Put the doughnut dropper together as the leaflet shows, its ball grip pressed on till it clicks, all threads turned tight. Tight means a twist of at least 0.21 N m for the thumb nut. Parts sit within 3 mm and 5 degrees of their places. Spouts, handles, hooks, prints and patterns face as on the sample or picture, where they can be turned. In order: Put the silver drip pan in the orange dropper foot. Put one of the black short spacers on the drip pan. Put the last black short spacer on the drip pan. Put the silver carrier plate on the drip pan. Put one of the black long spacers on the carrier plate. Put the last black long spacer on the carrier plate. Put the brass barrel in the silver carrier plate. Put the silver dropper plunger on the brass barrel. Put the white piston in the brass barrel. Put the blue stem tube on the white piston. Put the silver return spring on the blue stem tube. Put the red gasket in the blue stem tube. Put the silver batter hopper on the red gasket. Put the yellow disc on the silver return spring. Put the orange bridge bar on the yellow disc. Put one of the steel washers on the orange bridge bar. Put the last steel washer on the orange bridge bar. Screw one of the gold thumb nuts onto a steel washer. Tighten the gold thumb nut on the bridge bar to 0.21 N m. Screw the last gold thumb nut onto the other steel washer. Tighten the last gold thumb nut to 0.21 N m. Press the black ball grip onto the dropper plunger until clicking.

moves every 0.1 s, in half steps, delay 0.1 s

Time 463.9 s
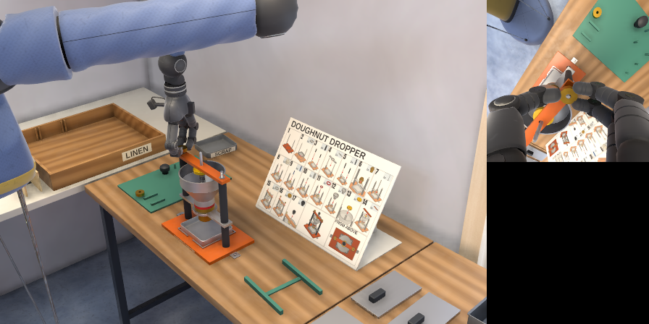C528 R452696636501600499537500593017t500478658i515517659m485518660e509574557

R496496502500534498500e500492500
R496496500500512500500
hold
hold
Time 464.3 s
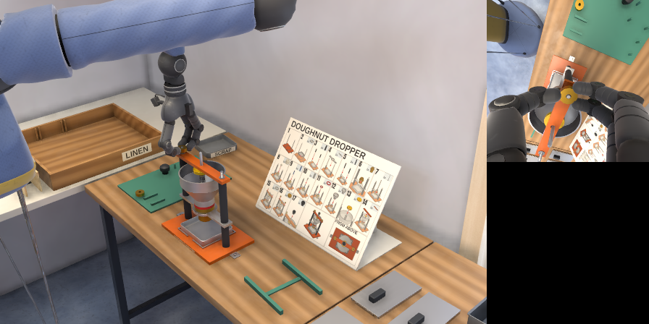C528 R452696636501600499556500583017t500478658i515517659m485518660e509570558

Rt500506497i500497499m500495498
R498498500500494500500t500502499i500499499m500498499
R498498500500474500500t500499500i500501500m500501500
R498498500500448500500t500498500i500502500m500502500
R498498500498426500500t500497500i500503500m500504500e500486500
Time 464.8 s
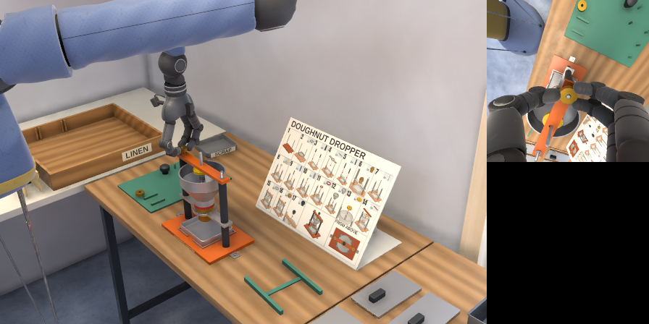C528 R452696636501600499549500587018t500477659i515518660m485518660e509570558

R498498500498410500500t500496500i500504500m500504500
R498496500498404502500i500504500m500504500e498482500
R498496500498404502500t500497500i500502500
R498496500500404500500t500500499i500502500m500502500e496482502
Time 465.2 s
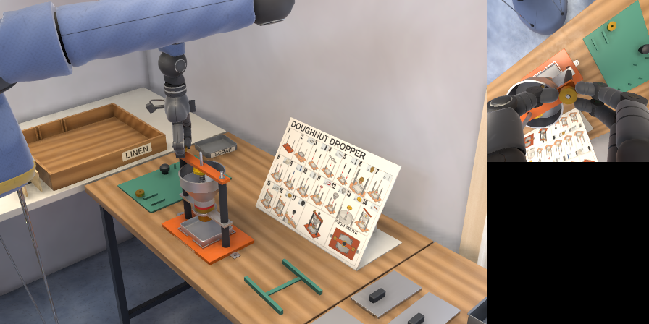C528 R452696636501600499489501599026t500473659i515522660m485522660e508567559

R498498500500402500500t500501500
R498498500498402500500i500502500
R498498502498404502500e494484506
R496498502498404502500t500501500
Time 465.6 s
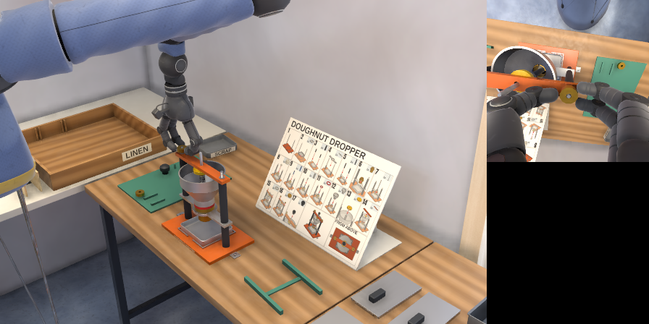C528 R452696636502600499426502568028t500473658i515524660m485524660e507563560

R496496500498402500500
R496496500498402500500e496482504
R498496500498404502500
R498498500498404502500e496482502
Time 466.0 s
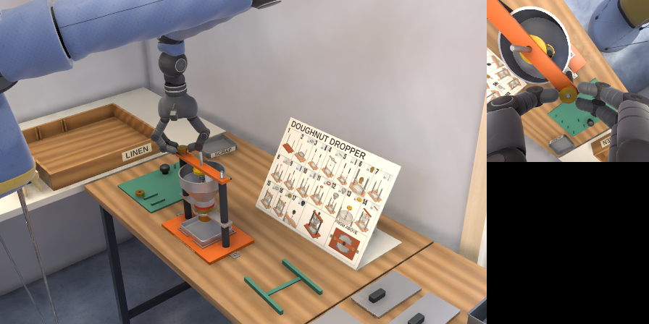C528 R452696637502600499400502502028t500474658i515525660m485524660e506559562

R496498502500402500500
R496498502500402500500e494480506
R496498500498404502500
R496496500498404502500e492478506
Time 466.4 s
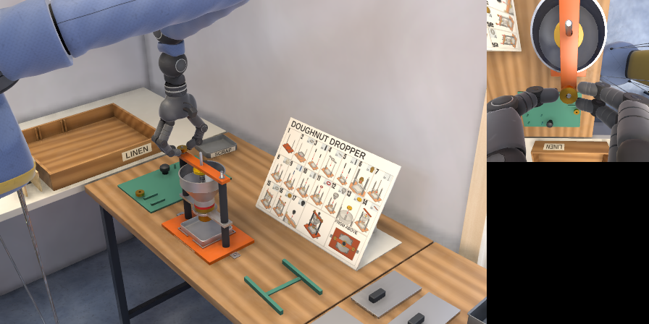C528 R452696637502600499423501436028t500474658i515525660m485524660e504554564

R498498500498402500500
R496496500500402500500
R496498498498404502500e494484504
R496496500498404502500
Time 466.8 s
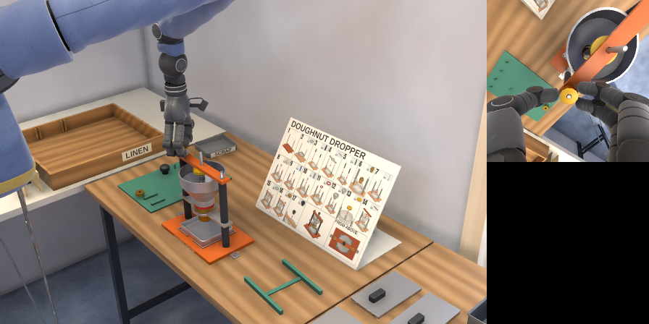C528 R452696637502600499485499401028t500474658i515525660m485524660e503550566

R496496500498402500500
R496498498498402500500e492482508
R496498500498404502500e490478509
R496498500498404502500
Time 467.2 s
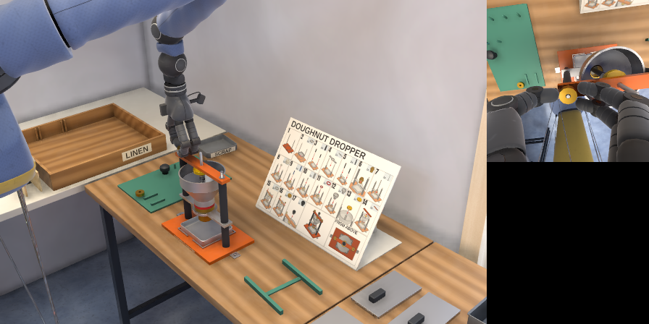C528 R452696637502600499554498416028t500474658i515525660m485524660e500545568

R496498498500402502500e490480507
R498498498500402502500
R498496500498404502500
R498498498498404500500e489480511
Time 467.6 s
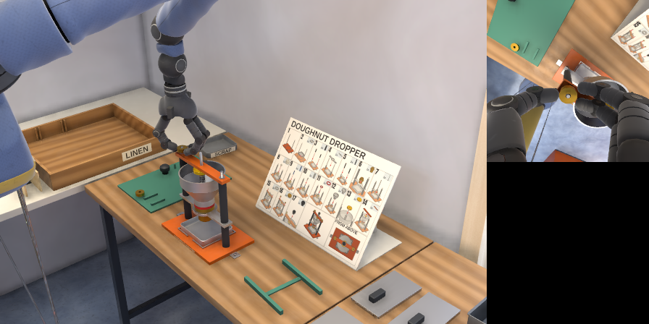C528 R451696637501600499596499472028t500474658i515525660m485524660e498540570

R496496498498406500500e492488506
R496496498498420502500e511514485
R498498500500438502500
R500498500500466500500
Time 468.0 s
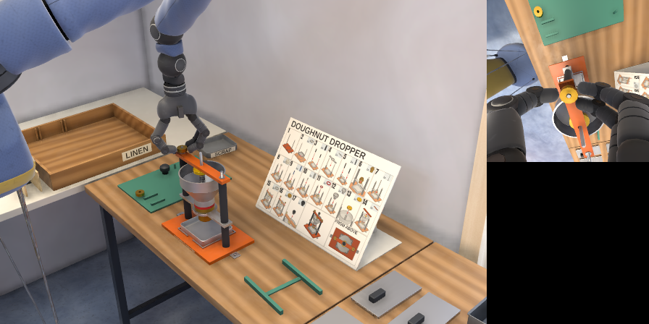C528 R451696636501600499593499538028t500474658i515525660m485524660e497538571

hold
hold
R494498500500500500500
hold
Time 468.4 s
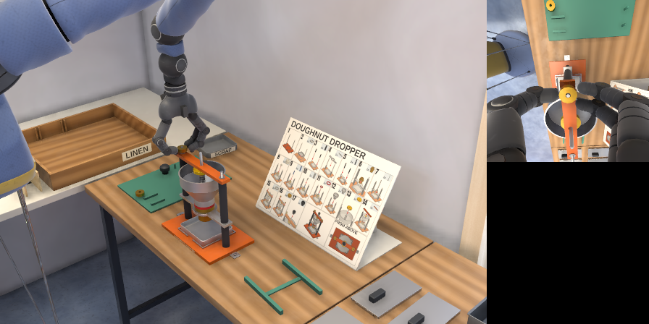C528 R452696636502600499586499551028t500474658i515525660m485524660e497538571

Rt500505500i500495500m500495500
hold
Rm500495500
R498498500500502500500t500498500i500495500m500495500
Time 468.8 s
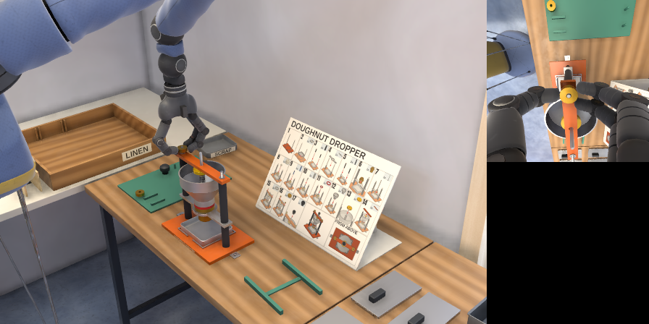C528 R451696636501600499586499552022t500477659i515521660m485521660e497538571

R498498502500508500500i500500501m500495500
R498498502500528500500t500501499i500499499m500499499
R496498500500554498500t500506497i500498498m500498498e519534483
R494498500502576498500t500509496i500495497m500497497e532560468
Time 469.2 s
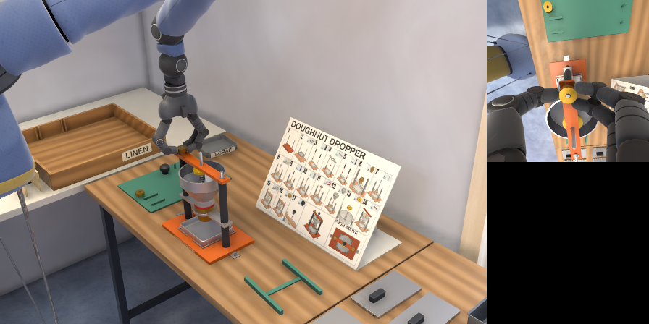C528 R452696637501600499590500543021t500475659i515520660m485518661e497539571

R496498500502590498500m500495497
R498498502502596498500i500495498
R496496502502596498500t500508497i500494498m500494498
R498496502502598498500
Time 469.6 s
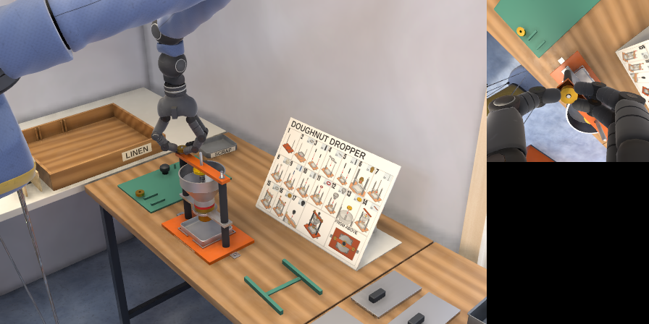C528 R451696637501600499598499482018t500478658i515518659m485518659e502549566

R498498502500598498500i500493498e510526491
R498498500500598498500
R498498500502596498500e509520488
R498498500502596498500
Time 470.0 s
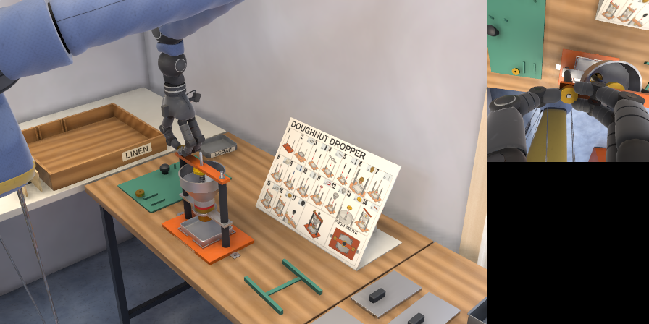C528 R451696637502600499562498422017t500478658i515518660m485517660e504554564

R498498500502596498500
R498498500502598498500e507522490
R498498500502598500500
R498498500502596500500
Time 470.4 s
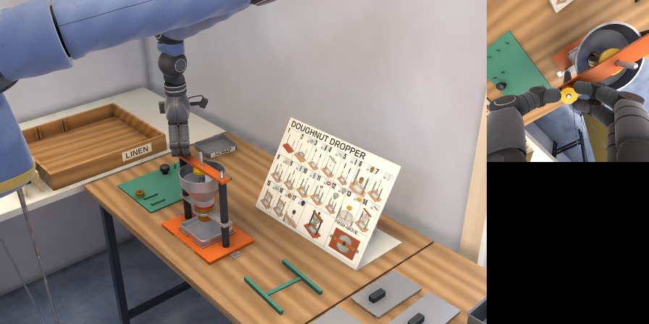C528 R452696637502600499495499400017t500478658i515518660m485517660e506558563

R498498500502596498500e506522492
R498498500500594498500
R498498500500590498500e502508498
R498498500502592498500e500500498
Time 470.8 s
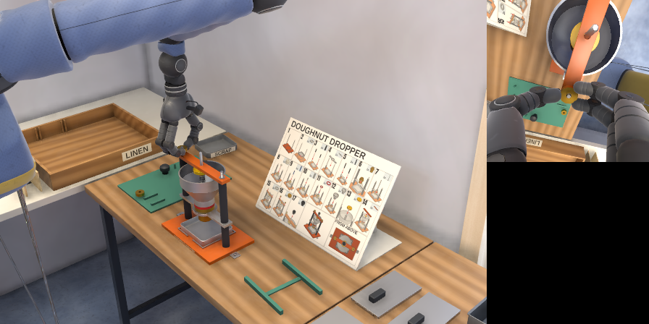C528 R452696637501600499431500427017t500478658i515518660m485517660e507563561

R496498500502594498500
R496498498502598498500e507518488
R496498498502598498500
R496498500502596498500e507520488
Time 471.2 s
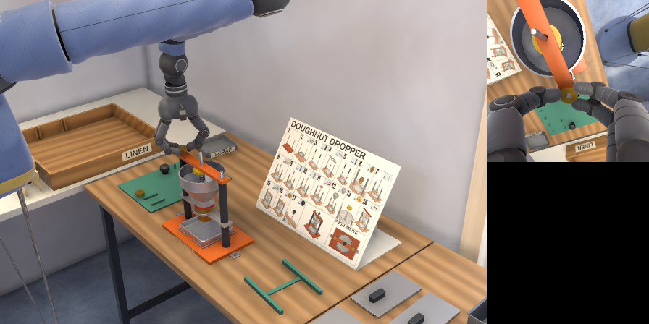C528 R452696637501600499401501488017t500478658i515518660m485517660e507564560

R496498500502596500500
R496498500502598498500e504518494
R496498500500598498500
R496498500500596498500
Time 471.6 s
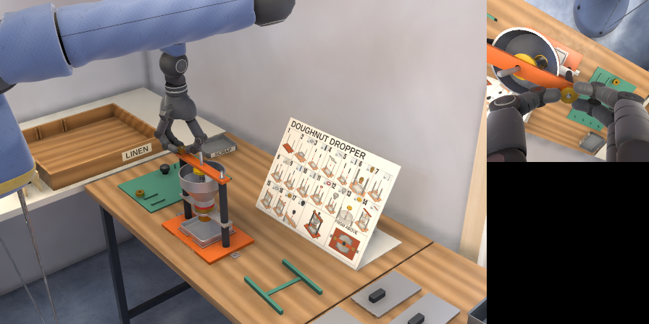C528 R452696636501600499418502557017t500478659i515518660m485517660e508568558

R496498500502596498500e504520492
R494498500502598498500
R494498500502598498500e505518490
R496498500502598500500
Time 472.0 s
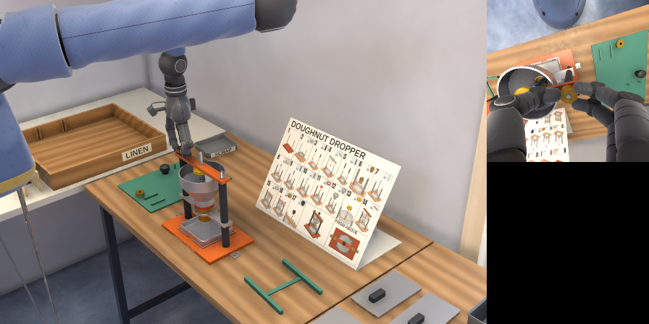C528 R452696636502600499475501597017t500478659i515518660m485517660e509572557

R494498502500594498500e504508496
R494498502500582498500e496470508
R496498502500566498500e495454510
R496496502500538500500
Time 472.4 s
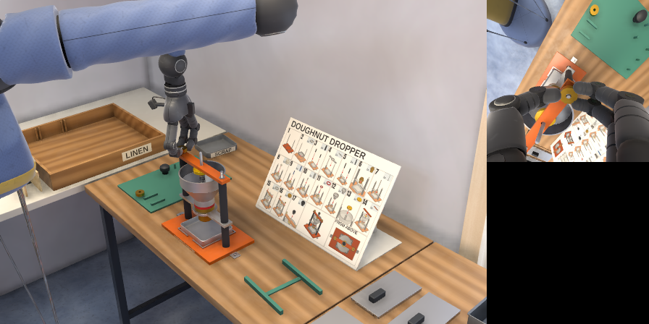C528 R452696636501600499541500591017t500478658i515517660m485517660e509571558

hold
hold
Rt500506497i500495497m500496498
R496498500500494498500t500502499i500498499m500499499
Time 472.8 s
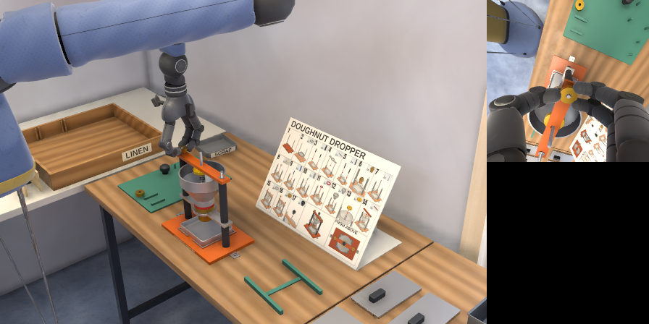C528 R452696636501600499556500583017t500478659i515518660m485517660e508568558

R496498500500472498500t500499500i500501500m500501500e498492502
R496498500500448500500t500498500i500502500m500502500
R498498500498424502500t500497500i500503500m500503500
R498498500498410502500t500496500i500504500m500504500e498486500
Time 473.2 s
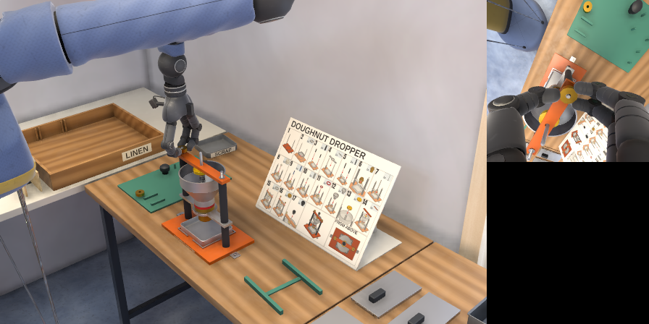C528 R452696636502600499540500592020t500476659i515519660m485518660e508566559

R498498500498404500500t500496500m500504500
R498496500498402500500m500504500e496480504
R498496502498402500500t500500499i500502500
R498498500498402500500t500501500i500502500e496480504
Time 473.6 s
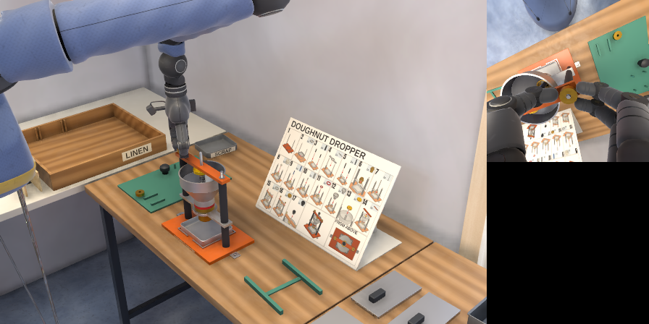C528 R452696636501600499472502596028t500472659i515523660m485523660e507563560

R498498500498404502500t500502500
R498496500498404502500e496482502
R498498500498402502500
R496498502500402500500e494482506
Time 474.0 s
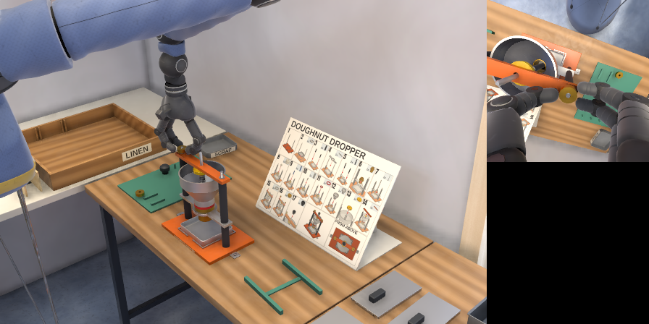C528 R452696636501600499416502554028t500474658i515524660m485524660e506558562

R496498502500404500500
R498496500498404500500e494484506
R496498500498404502500e494482504
R496498500498404502500
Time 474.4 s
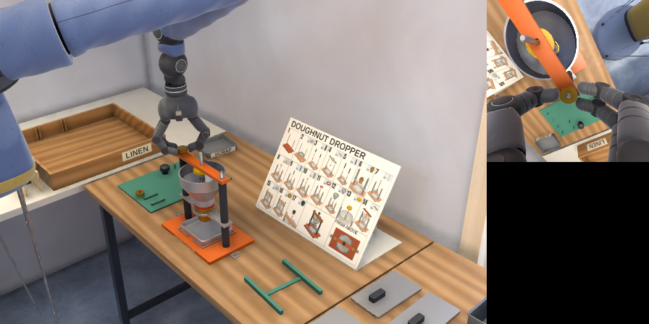C528 R452696637502600499401501485028t500474658i515524660m485524660e504554564

R498496500498402502500e492480506
R496496500498402500500
R496498500500402500500
R496498500500404502500e492480504
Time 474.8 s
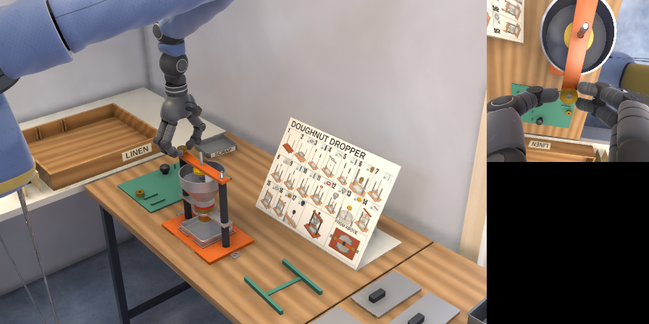C528 R452696637502600499436500423028t500474658i515524660m485524660e502549566

R498498500498404502500
R496496500498402500500
R496498500498402500500e492482508
R496496500498404502500
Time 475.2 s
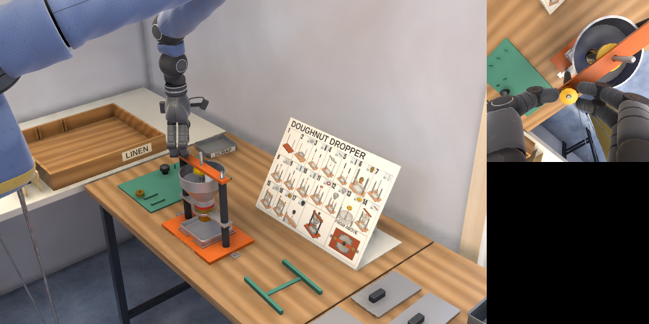C528 R452696637502600499503499400028t500474658i515524660m485524660e500545569

R496498500498404502500e490480509
R496498498498402502500
R496496498500402502500e488476507
R496498498500402500500
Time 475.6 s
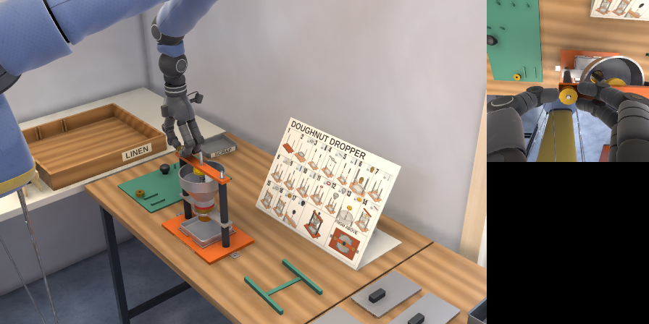C528 R452696637501600499568498427028t500474658i515524660m485524660e497540571

R496498498498404500500
R496496500498404502500e489482511
R498496500498404502500
R498498498498406502500
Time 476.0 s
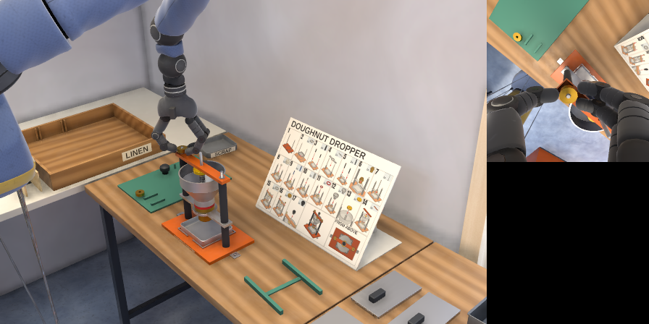C528 R451696637501600499599498490028t500474658i515524660m485524660e494534574

R498498500498418500500e515526487
R498496500500438500500e536554464
R498498498500466500500
Re511518489
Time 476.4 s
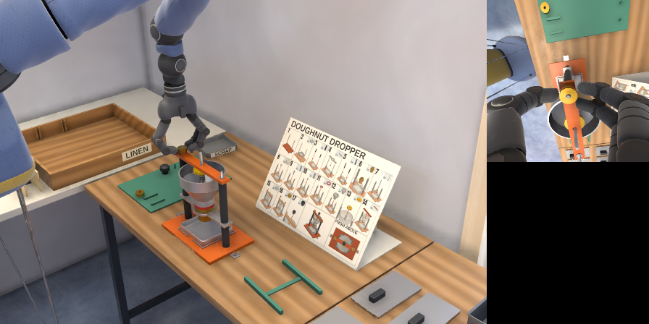C528 R451696637502600499588499547028t500474658i515524660m485524660e496538572

hold
R494498502
R496498500500500500500
Rt500501500i500499500m500499500
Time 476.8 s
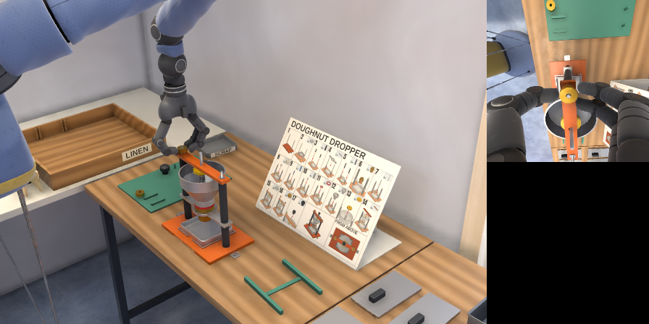C528 R451696636502600499586499552028t500474658i515524660m485524660e497539571

Rt500505500i500495500m500495500
R498498500500502500500
Rt500504500i500495500m500495500
Rt500498500i500495500m500495500
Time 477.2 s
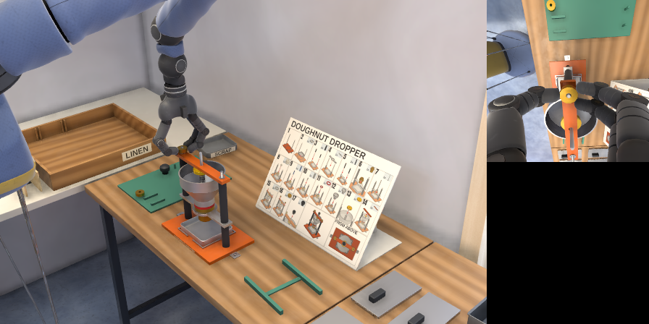C528 R451696636501600499586499551022t500477659i515521660m485521660e498540571

R498498502500516500500i500500499m500495500
R496498502500542500500t500500499i500499500m500500499
R496498500500566498500t500507497i500497498m500497498e523548481
R496498500502584498500t500511495i500493497m500494497
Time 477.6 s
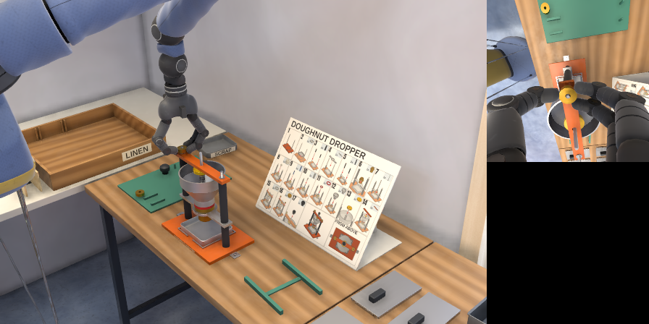C528 R452696637501600499592499538021t500475659i515519660m485518660e498541570

R496498500502594498500t500513493i500490495m500490495
R496496500502598498500t500512494
R496496502502598498500t500513494i500490495m500490495
R498496502502596498500m500490496
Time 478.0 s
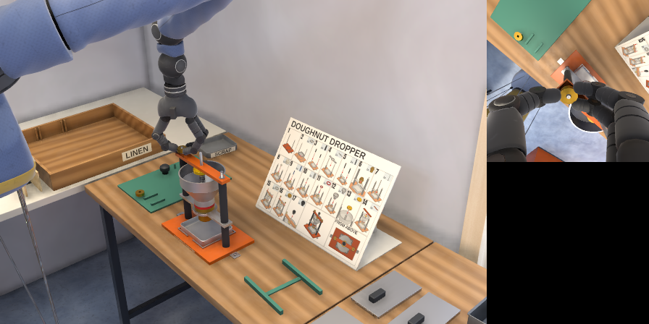C528 R451696637501600499596498473017t500478658i515518659m485517659e502550566

R498496500502596498500
R498496500502598498500e507522490
R498498500502598498500
R498498500502596500500
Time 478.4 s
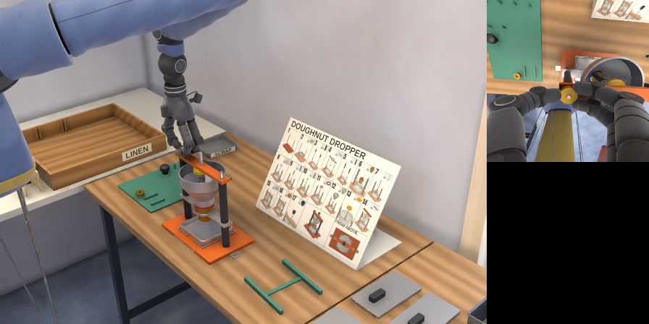C528 R452696637502600499555498416016t500479658i515517659m485517660e504555564

R498496500502596500500e507522488
R498498500500598498500
R498498500500598498500
R498496500502596498500e507520488
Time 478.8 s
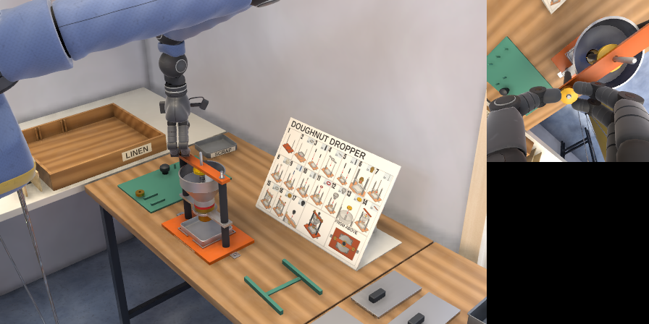C528 R452696637501600499486499401016t500479658i515517659m485517660e506559562

R498498500502594498500
R496498500502592498500e506516492
R496496500502592498500e502500496
R496498500500594498500
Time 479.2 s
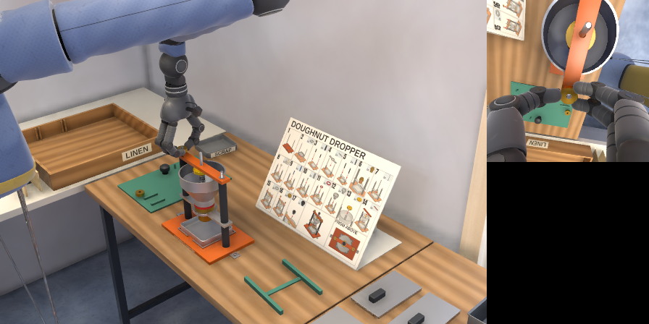C528 R452696637501600499425500433016t500479658i515517659m485517660e507563560

R496498500500594498500e506512492
R496496500502596498500
R496496500502598498500e507518488
R496498500502598498500
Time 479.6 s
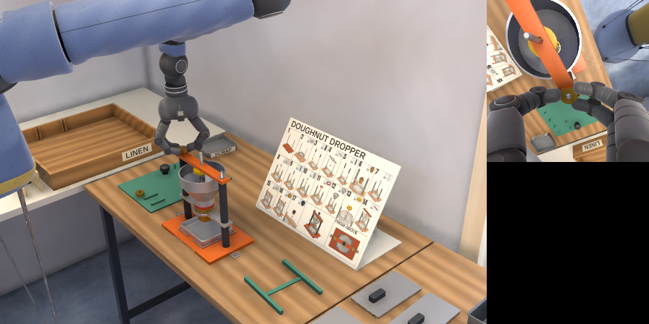C528 R452696637501600499400501497016t500479658i515517659m485517659e507565560

R496498500500596498500e506518492
R496496500500596500500
R496496500500598498500e504518494
R496498500502598498500
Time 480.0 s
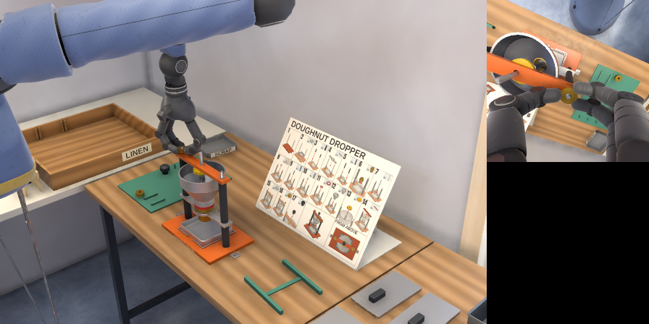C528 R452696636501600499423501563016t500478658i515517659m485517659e508569558

R496498502502598498500e505518490
R496496500502598498500
R496498502500596498500e502514498
R496498502500596500500
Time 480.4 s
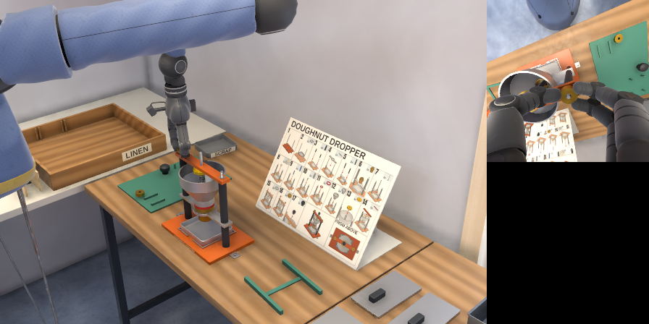C528 R452696636502600499484501599016t500479658i515517659m485517660e509573557

R494496502502590500500e498496500
R496498502502576498500e493460512
R496498502500552498500e495460510
R496496502500524500500
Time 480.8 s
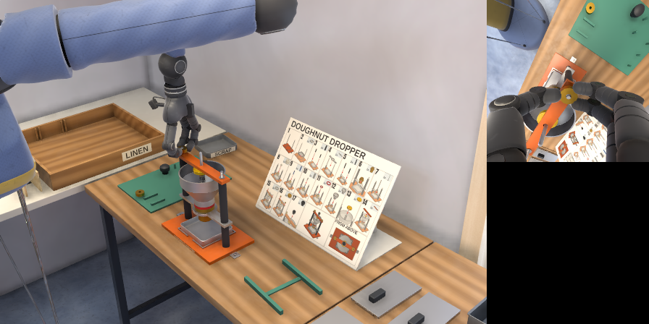C528 R452697636502600499547500588016t500478658i515517659m485517660e508570558

hold
hold
Rt500509495i500493497m500492496
R498498500500496500500t500503499i500497499m500497499
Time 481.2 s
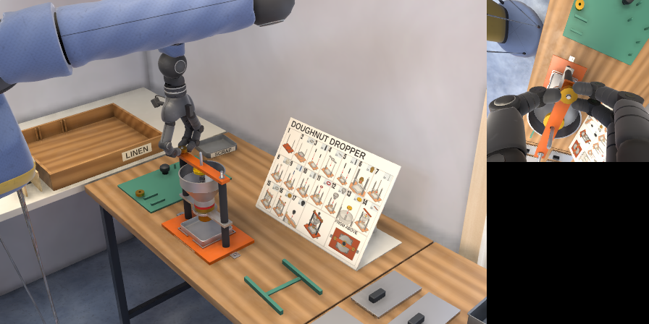C528 R452696636501600499556500583016t500478658i515517659m485517660e508568559

R498498500498474500500t500499500i500501500m500501500
R498496500498450500500t500498500i500502500m500502500e498492502
R498498500498428500500t500497500i500503500m500504500
R496498500500410502500t500496500i500504500m500505500e498484498
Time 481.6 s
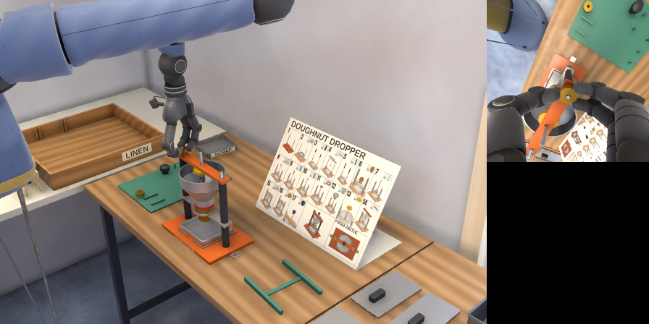C528 R452696636502600499540501592020t500476659i515519660m485518660e508567559

R498498500498404502500i500505500m500507500
R498496500498402500500
R498496500498402500500t500501500m500502500e496480504
R498498500498402502500
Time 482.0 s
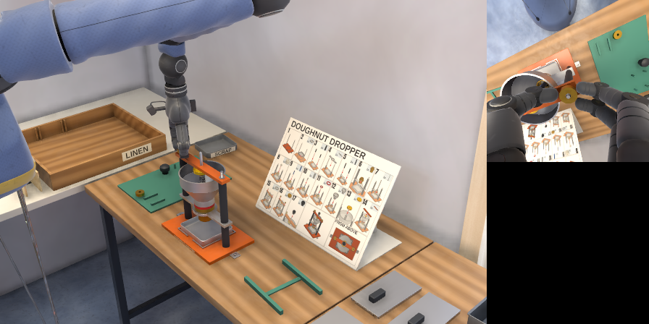C528 R452696636502600499473502596029t500473659i515523659m485524660e507563560

R498498500498402502500
R498496500498402502500i500501501e496482502
R498496500498408500500
R496498500500422500500
